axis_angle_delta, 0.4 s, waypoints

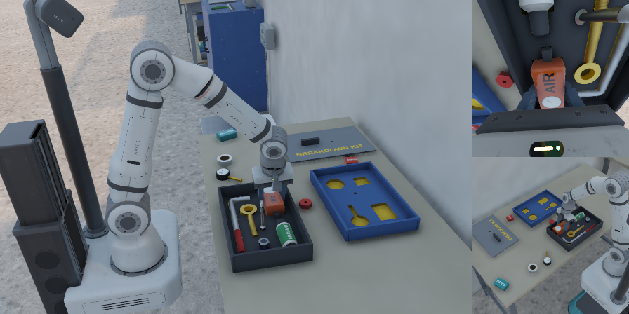R 464 76 49, 0 26 -97, -100 0 0, 54. Base. Camera 255 -990 813, 9 86 -49, 99 -14 -7

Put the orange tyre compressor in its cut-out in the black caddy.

position: 0.0 -0.1 -0.1; rotation: 0.30 -0.29 0.91 0.5; gripper: 4.1
base: 0.1 0.0 0.0
